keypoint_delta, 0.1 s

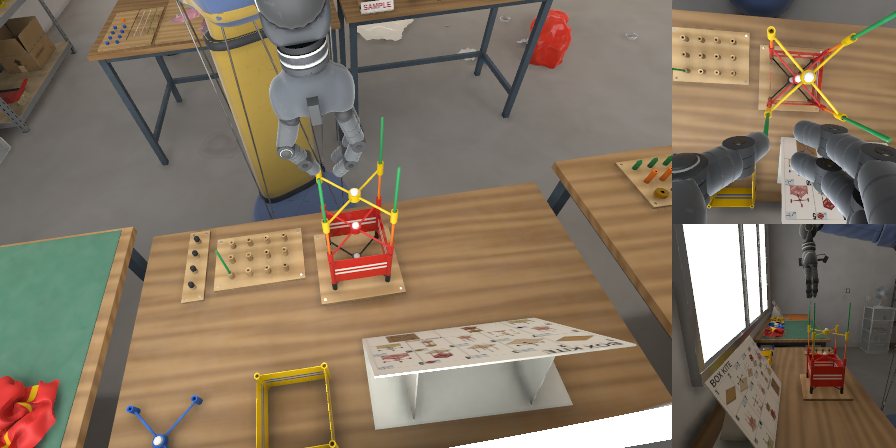R -42 407 431, 6 100 7, 99 -7 12, 19, tips 0 -25 178, 15 18 178, -15 17 178. Base. Camera 869, -5 80 60, 100 7 0

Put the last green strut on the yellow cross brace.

R464495506505500500496501499t500505498i500500500m500500500 B500500500
